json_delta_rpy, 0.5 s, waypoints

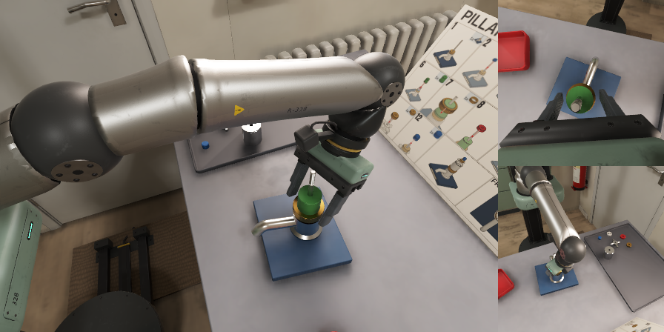R 675 -57 98, -41 -14 -90, -33 94 0, 69. Base. Camera 527 -292 530, 13 63 -76, 95 -31 -9

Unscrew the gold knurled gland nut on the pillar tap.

{"arm": {"position": {"x": -0.6, "y": -0.8, "z": -1.3}, "rotation": {"roll": 0.0, "pitch": 0.1, "yaw": -6.6}, "grip": 0.16}, "base": {"forward": 0.0, "left": 0.1, "turn_left": 0.0}}
